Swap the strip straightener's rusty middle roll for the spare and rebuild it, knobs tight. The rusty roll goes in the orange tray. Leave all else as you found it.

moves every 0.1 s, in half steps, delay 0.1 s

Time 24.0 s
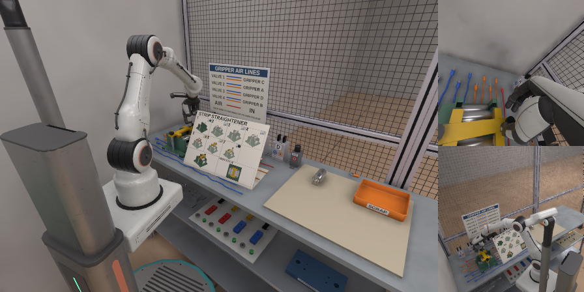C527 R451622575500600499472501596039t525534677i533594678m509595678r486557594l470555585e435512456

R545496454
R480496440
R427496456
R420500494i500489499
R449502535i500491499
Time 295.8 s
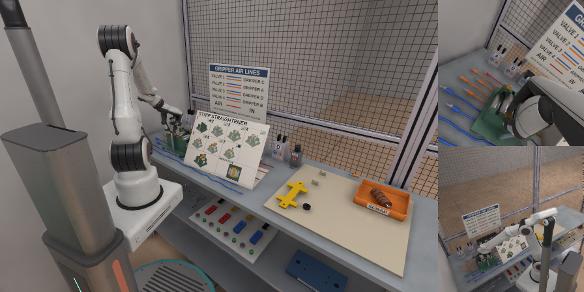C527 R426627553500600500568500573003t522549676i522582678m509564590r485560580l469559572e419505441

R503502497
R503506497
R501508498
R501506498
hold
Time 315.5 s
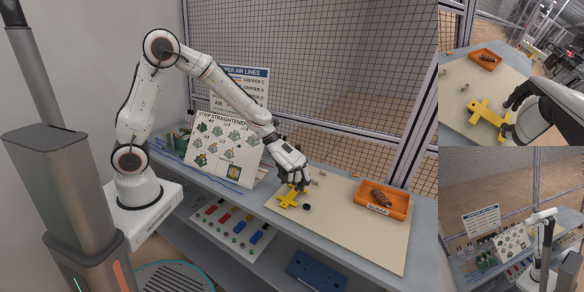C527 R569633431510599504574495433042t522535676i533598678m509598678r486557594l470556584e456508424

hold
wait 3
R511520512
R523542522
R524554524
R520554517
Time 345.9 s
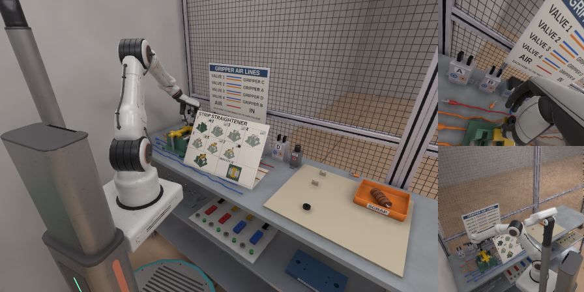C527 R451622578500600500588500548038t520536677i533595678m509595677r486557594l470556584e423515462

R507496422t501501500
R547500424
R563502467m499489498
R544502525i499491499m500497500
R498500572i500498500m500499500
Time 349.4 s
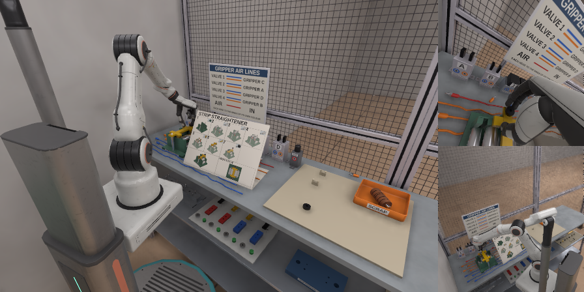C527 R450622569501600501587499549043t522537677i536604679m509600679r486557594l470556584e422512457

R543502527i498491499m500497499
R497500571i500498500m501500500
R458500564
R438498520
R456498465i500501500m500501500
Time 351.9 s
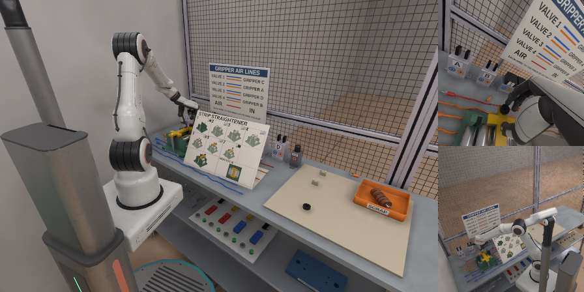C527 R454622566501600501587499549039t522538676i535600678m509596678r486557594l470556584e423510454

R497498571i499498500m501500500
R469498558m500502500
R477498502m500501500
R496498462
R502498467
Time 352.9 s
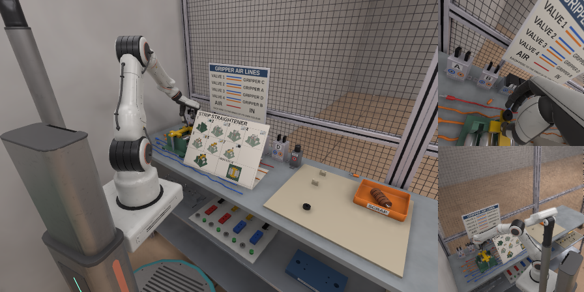C527 R453623572500600500588500548036t521538677i533595678m509596678r486557594l470556584e423513459

R526430485t500496500
R548422473t500499500
R566422464500502500500
R569424460
R569424454
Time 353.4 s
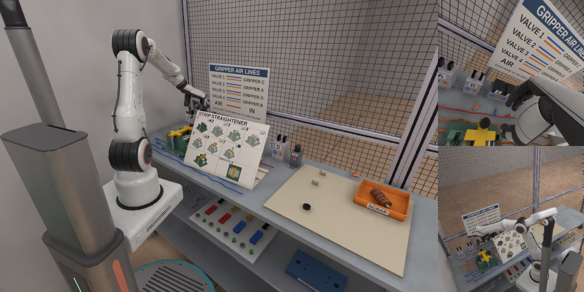C527 R464604566500600501588500547044t521533677i533599678m509599678r486557594l470556584e426508449

R567428447
R568432440498498499500
R565440434498496499500
R563444428500494500500
R560452422500494500500
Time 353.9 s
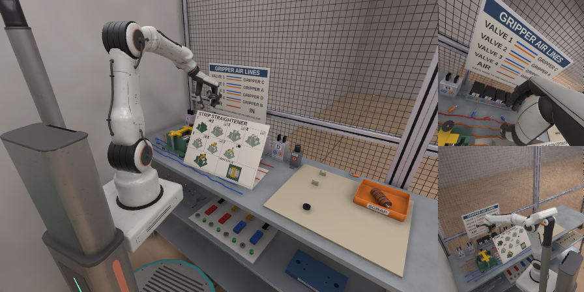C527 R483586550500600501587500549044t521534677i533599678m509599678r486557594l470556584e427503434

R558460412498492499500
R552470407498490499500
R548478402500488500500
R544488398498486499500
R539496397498486499500
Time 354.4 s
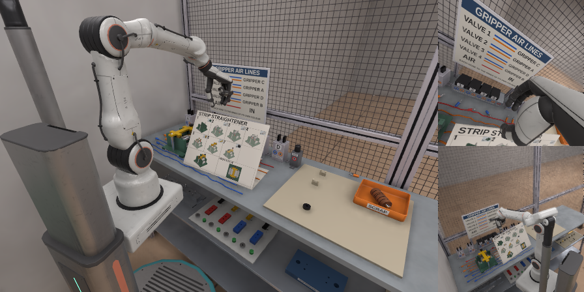C527 R497578525500600501582499558044t521534677i533599678m509599678r486557594l470556584e422501415

R540502399497486500500
R542506399497486500500
R546512402500484500500
R550516403500484500500
R556520405497484500500
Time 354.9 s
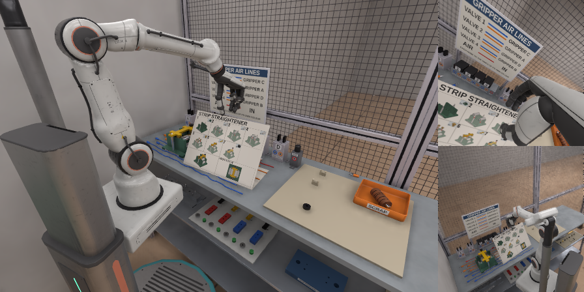C527 R509580498500600502572499569044t521534677i533599678m509599678r486557594l470556584e411502404

R559524411497484500500
R561530415497484500500
R565534419498482499500
R568536424498482499500
R571542427497484500500
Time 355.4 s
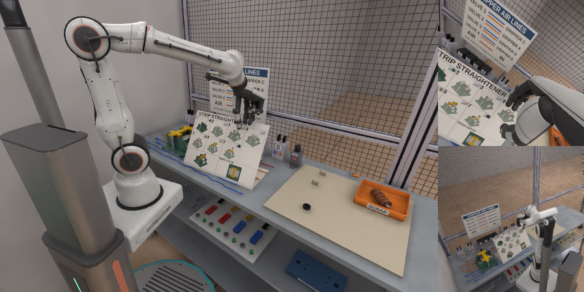C527 R526587474500600502560499580044t521534677i533599678m509599678r486557594l470556584e414501411

R573546431497484500500
R575546435498484499500
R575548438498484499500
R574550440498484499500
R572552441498486499500
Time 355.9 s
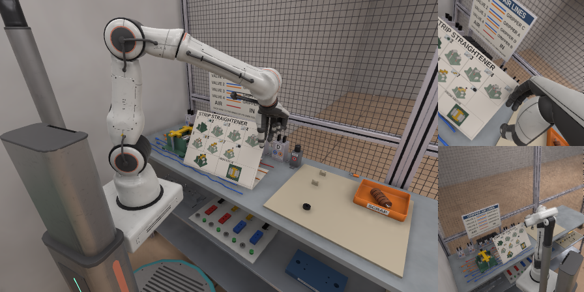C527 R547600456499600501546500589044t521534677i533599678m509599678r486557594l470556584e437502416

R572554438498486499500
R568554437498484499500
R565554437500484497500
R565556437500486497500
R564558436498486499500
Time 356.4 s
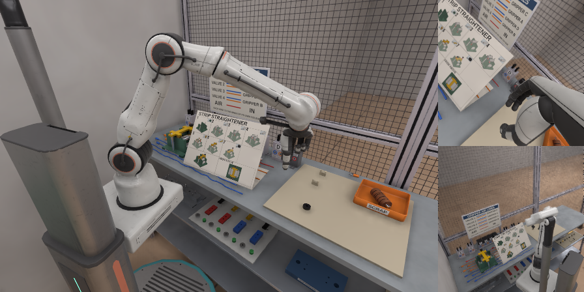C527 R566615439499600501531499595044t521534677i533599678m509599678r486557594l470556584e464511412

R562560435498486499500
R558558436500486497500
R554558435500486497500
R550554440498488499500
R539542455498490499500
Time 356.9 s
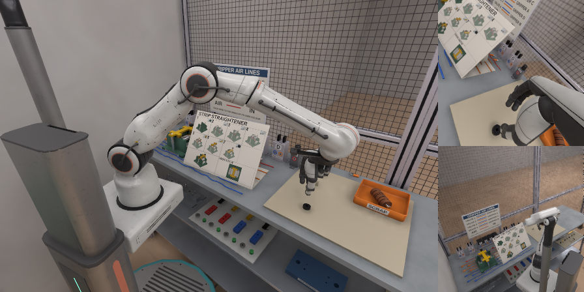C527 R583632421499600501518499598044t521534677i533599678m509599678r486557594l470556584e486529404

R525526471498494499500
R509510487
hold
R497496503500500497500
R497498503
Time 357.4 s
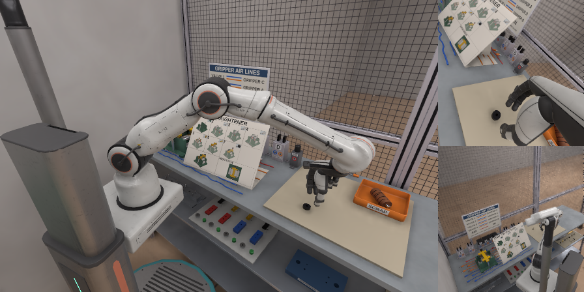C527 R588637415499600501514500599044t521534677i533599678m509599678r486557594l470556584e494539400

hold
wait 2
R497498503
R496498505
R496498502
hold
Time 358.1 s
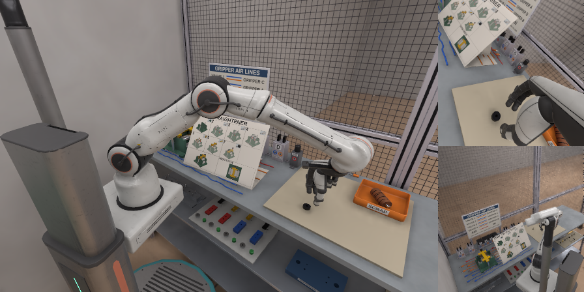C527 R588637416500600501514499599044t521534677i533599678m509599678r486557594l470556584e493538400

hold
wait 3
R488516505
R478534510
R477544509
R483542507
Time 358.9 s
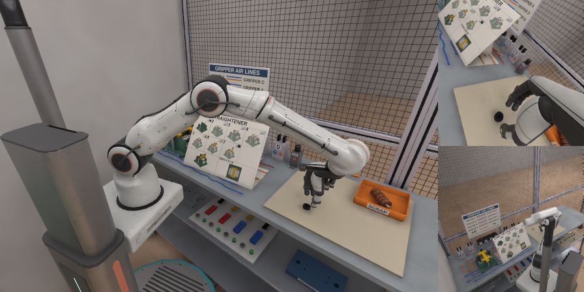C527 R586641416500600501514499599044t521534677i533599678m509599678r486557594l470556584e493538401

R489540504
R495532503
R497518500
hold
hold
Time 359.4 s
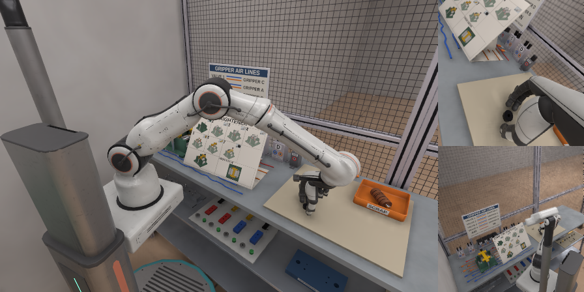C527 R584650417500600501514499599044t522534676i533599678m509599678r486557594l470556584e494539401

hold
Rt500505500i500495500m500495500
hold
Ri500495500m500495500
Rt500505500i500495500m500495500
Ri500495500m500495500
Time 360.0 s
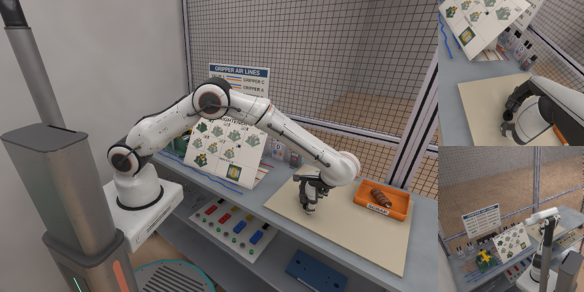C527 R583650417500600500514500599035t522537677i533594678m509594678r486557594l470556584e494539401

Rt500504500i500495500m500495500
Rt500505500i500495500m500495500
Rt500505500i500495500m500495500
Rt500506500i500495500m500495500
Rt500506500i500494500m500495500
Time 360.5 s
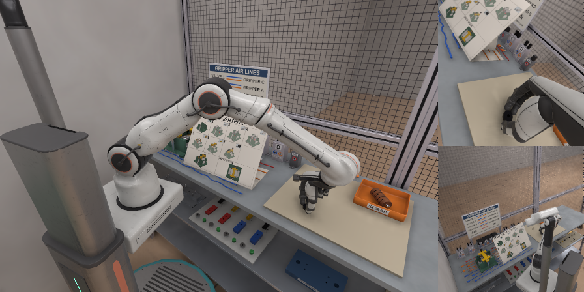C527 R583650417500600500514500599024t522541677i534586678m509586678r486557594l470556584e494539401

Rt500503499i500499500m500499500
Rt500512497i499496498m500496498r500500498l500500499
Rt501521494i498492497m500492496r500500496l501500496
Rt502527491i498488495m499489494r500500496
Ri498488496m499489495r500500496l501501496
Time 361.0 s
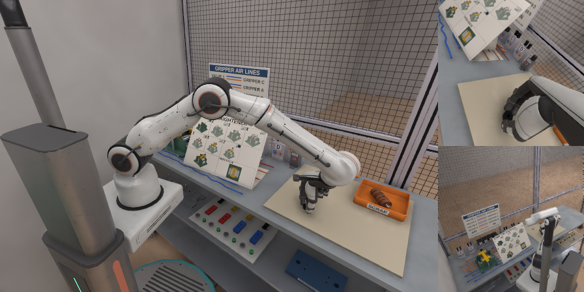C527 R583650417500600500514500599019t521544677i534585678m509584678r486557591l470556582e494539401

Rt503526492i498486496m499488495r500500496l501501496
Rr500500496
Rt502524492i497486495r500501496l500501497
Rr500501496l500501497
R497486500
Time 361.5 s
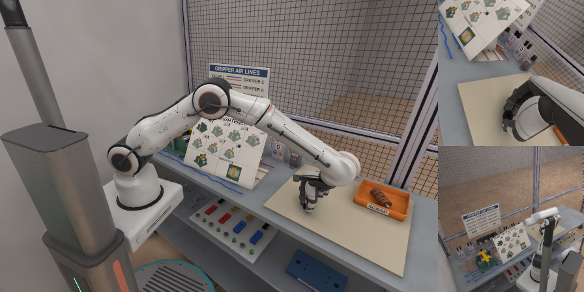C527 R584650417500600501514499599018t521545676i534584678m508584677r486557585l470557577e494539401

R497456500t503525492r500501496l500501497
R489430506
R471424515
R448434529r499502498l500501499
R426448542
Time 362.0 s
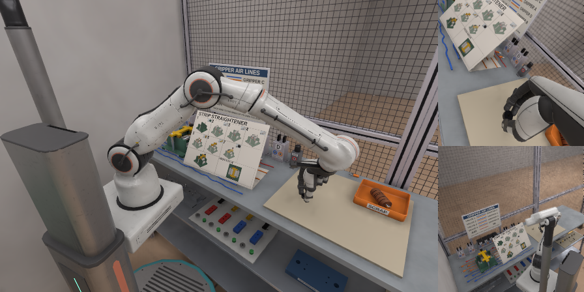C527 R579637420500600501514499599018t521545676i534584678m508584677r486558581l469559573e489532402

R413458552
R409464556
R409464559500500503500
R408466560
R411466563
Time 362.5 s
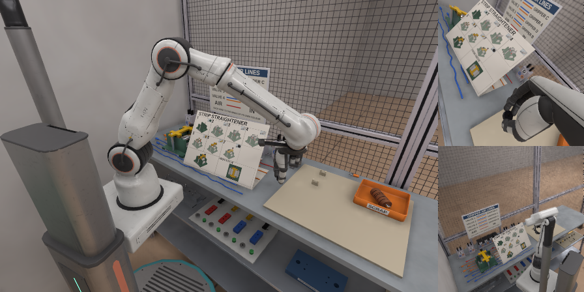C527 R556626434501600500514500599018t521545676i534584678m508584677r486560580l469559573e468514409

R414468566
R415470567
R414472568500498503500
R416474570
R417476571502498501500
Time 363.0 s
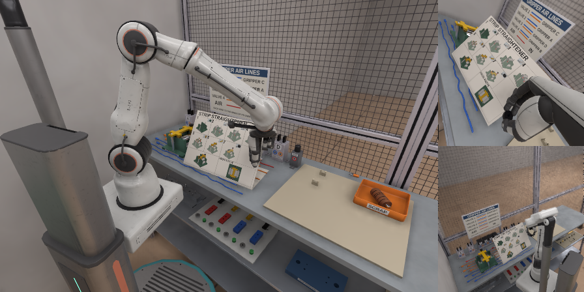C527 R532618453500600500514500599018t521545676i534584678m508584677r486560580l469559573e445504415

R420476571502498501500
R420476571
R417478571
R417478571
R416478570
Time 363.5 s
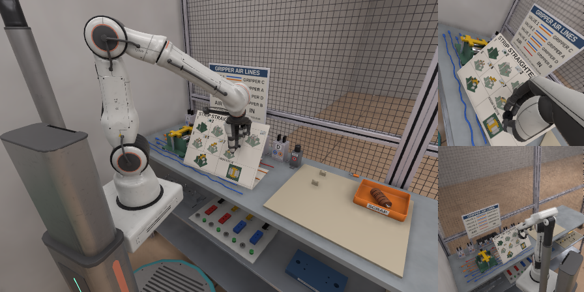C527 R510612472500600499513501599018t521545676i534584678m508584677r486560580l469559573e424501415

R414478568502502501500
R414478568
R415480567504502501500
R414480566504504501500
R412480564502504501500
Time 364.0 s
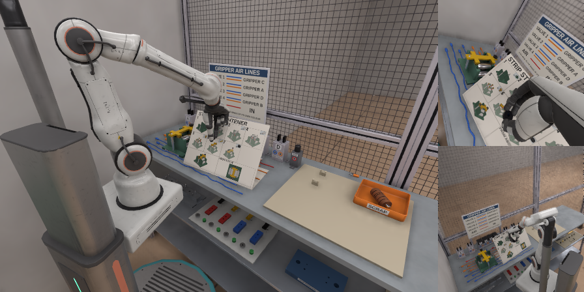C527 R487607491501600499515501599018t521545676i534584678m508584677r486560580l469559573e409502406

R411482566502504501500
R412486564504506501500
R414490566504508501500
R415496567502508501500
R420502568502508501500
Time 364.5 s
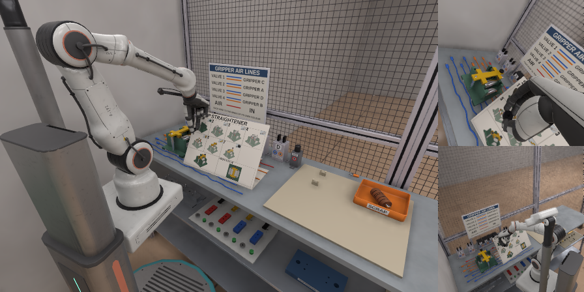C527 R462603509501600499521501598018t521545676i534584678m508584677r486560580l469559573e408504394

R424508566504508501500i497485495m500489496r500502499
R427514563504508501500
R429520563503510503500
R432526566503510503500
R434532567503512500500
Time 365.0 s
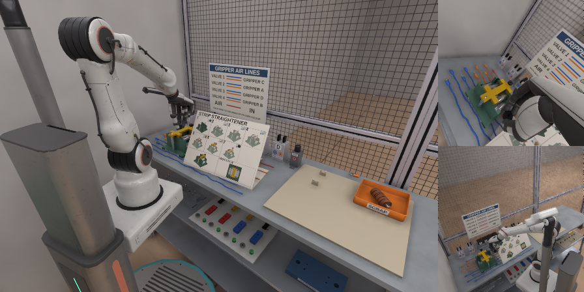C527 R442607527500600499530501595018t521545676i534584678m509584678r486561579l469559573e419502400

R437538567503514500500
R443536559502512501500
R458530546503508503500
R475518529504506501500
hold
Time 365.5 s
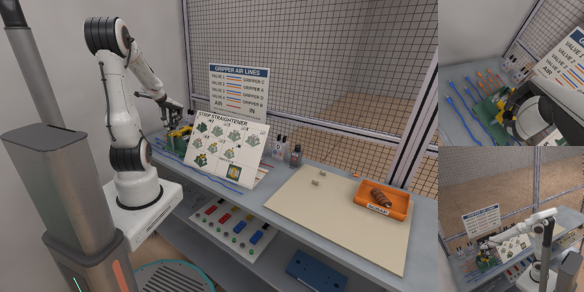C527 R427617542500600499540501592018t521545676i534584678m509584678r486561579l469559573e422501419

hold
hold
hold
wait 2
R504500498
R505500497
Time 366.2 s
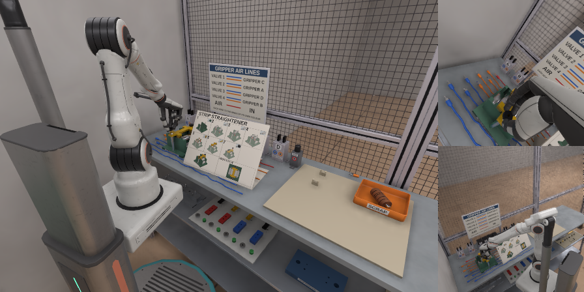C527 R427617543500600500540500592018t521545676i534584678m509584678r486561579l469559573e422501421

Rt504524492m500489495
hold
hold
hold
hold
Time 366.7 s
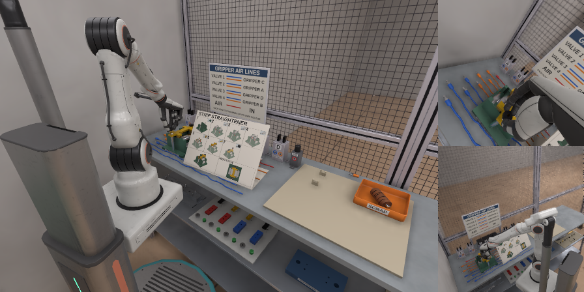C527 R427617543500600500540500592018t522545676i534584678m509584678r486561579l469559573e422501421

hold
R501512498
R504524498
R504526498
R501518498500504500500
R501510498500524500500
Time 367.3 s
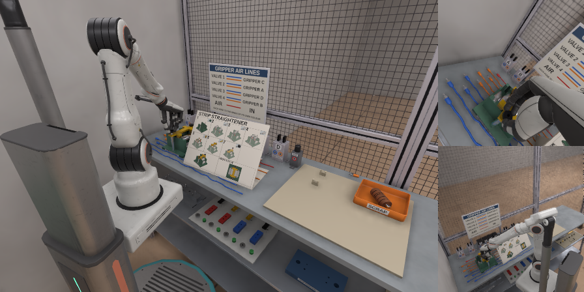C527 R428621543500600500540500592018t522545676i534584678m509584678r486561579l469559573e422501423

R500504497500546500500
R501504496498560499500
R503504497498574499500
R503502497498576499500
R500496497498546499500
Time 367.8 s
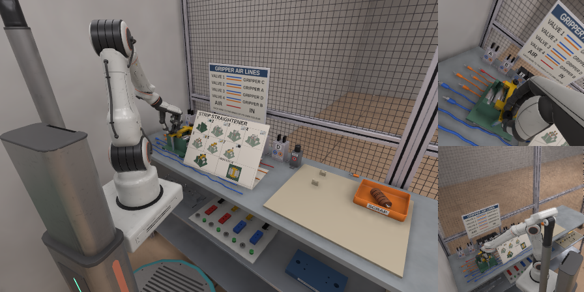C527 R428622543499600501576500565018t522544677i534584678m509583677r486561579l469559573e420502431

R501492498
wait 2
Rt502518495i497489496m499493497
Rt501505499i499497499m500498499
Rt500499500i500501500m500501500
Rt500499500i500501500m501501500
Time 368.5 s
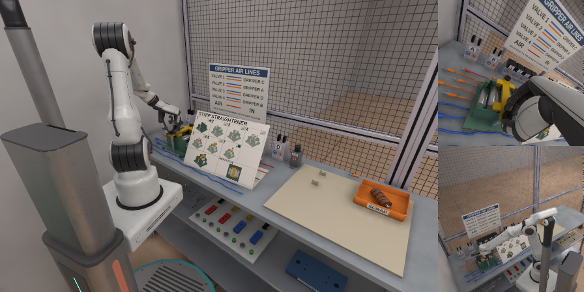C527 R428622543500600500588500548019t522544677i534584678m509583678r486561579l469559573e418504435

Rt500499500i500502500m500502500
Rt500498500i500502500m500502500
Rt500495500i500508500m500508500r500499502l500499502
Rt500492500i500510500m500510500r500498506l501497504
Rt500496500i500508500r500495507l501497508
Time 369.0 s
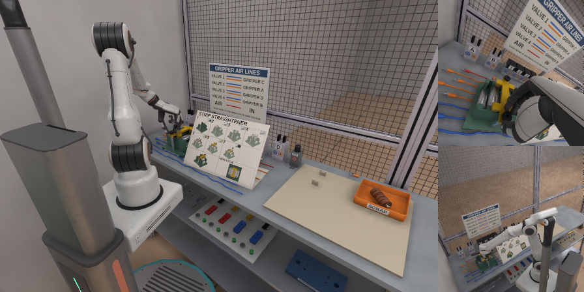C527 R428621543500600500588500548027t522540677i534588678m509588678r486561580l469559573e418503435

Rt499500500r500498508l501499505
Rl500499503
Ri499500500r500500506l500500502
R494500500r500500503l500500502
R467502511r500500503l501500502
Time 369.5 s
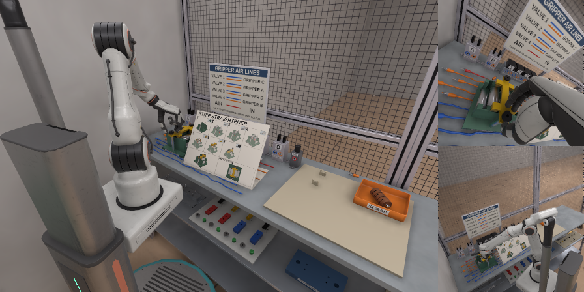C527 R428621543500600500588500548038t521537677i534596678m509596678r486558590l469556580e418504435

R452506509r500500502l501500502
R489506467l501500502
R534502434m500492498l500500502
R559500456m499488497l500499502
R556502506i498492498
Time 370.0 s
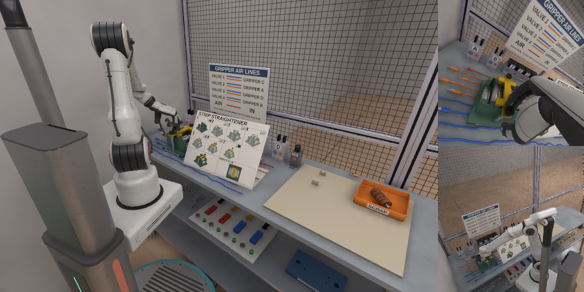C527 R425622539501600501587499549043t521537677i535603680m509599679r486557594l470556583e418503432

R513500561i500496499m500499500
R469500576i500499500m500501501l501500500
R442498537m500502501
R448498481t503504499
R491498431
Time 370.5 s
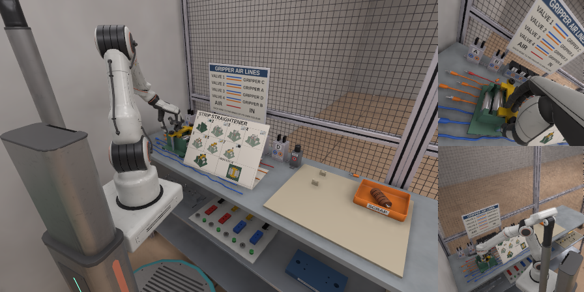C527 R425622548500600499588500548038t520536677i533595678m509595678r486557594l470555585e416505441

R537498418
R561502455m499489497
R554504507i498492498
R510500562m500499500
R469498576
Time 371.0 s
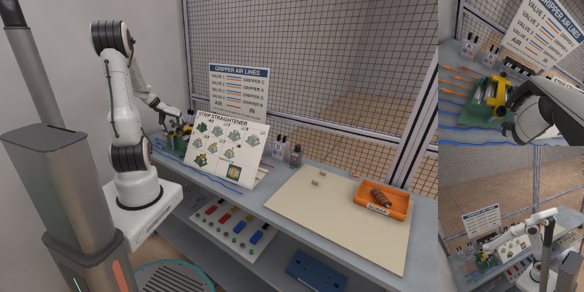C527 R431622539500600501587500549036t522538676i533596678m509595678r486557594l470555585e419503432

R443498535m500501500
R449500479
R490498433
R535498420
R561502455m498488497
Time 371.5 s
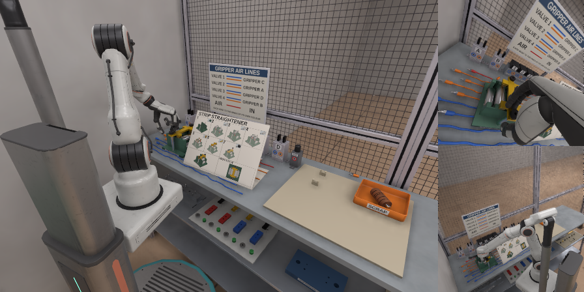C527 R423622543501600500587499549042t522537676i533595678m510606680r486557594l470555585e417504436

R557502507
R513500561i499496500m500499500
R467500575i500499500
R440498535i500500501
R448498481i500501500
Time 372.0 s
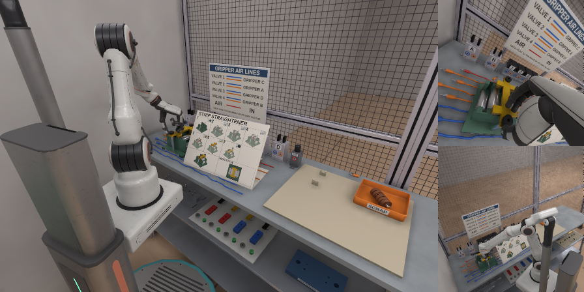C527 R428623547499600500588501548040t519534677i533595678m509595677r486557594l470555585e417505440

R491498431i500501500m500501500
R537498418
R561502455m498489497
R554502507i498492499
R510500562m500499500
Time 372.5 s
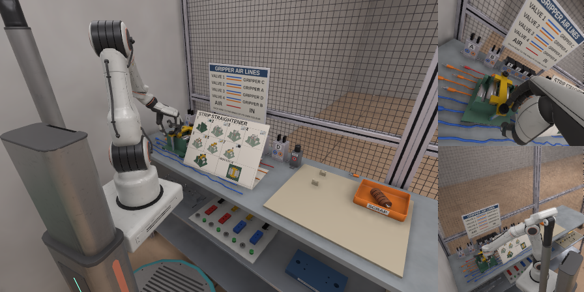C527 R429622537500600501587499548039t522537676i534598678m509596678r486557594l470555585e419503431

R469500576i500499500
R442500537
R448498481
R491496431
R537498418
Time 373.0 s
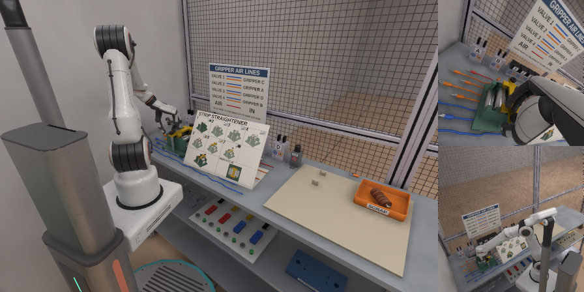C527 R422623546500600500588500548038t522537676i533595678m509598678r486557594l470555585e416505440

R559502456m499489497
R554504507
R513500561i499496499m500499500
R467498575i500499500m500501501
R442498537i500501500
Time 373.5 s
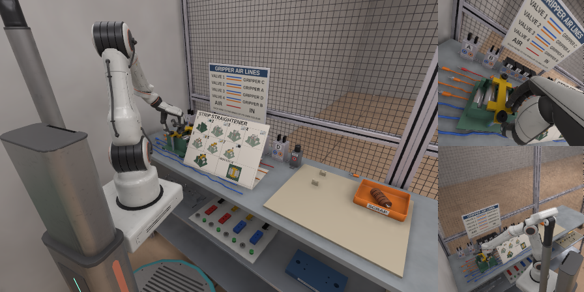C527 R431623543499600500588501548039t518535677i533595678m509595677r486557594l470555585e419504436

R448500481i500501500
R490498433
R537498418
R561502455m498488497
R556504509i498492499
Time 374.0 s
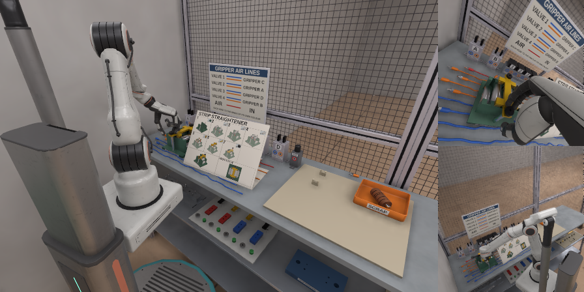C527 R425622539501600501587499549043t522537676i535603679m509599679r486557594l470555585e418503432

R512500563m500499499
R467500575m500501500
R441498534
R448498481
R490498433
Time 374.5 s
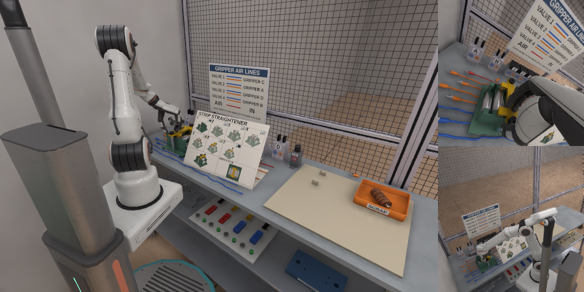C527 R425623548500600499588500548037t521537677i533596678m509595678r486557594l470555585e416505441

R537500418
R561502455m499488497
R556502509
R512500563i500497499m500499500
R467500575m500501501
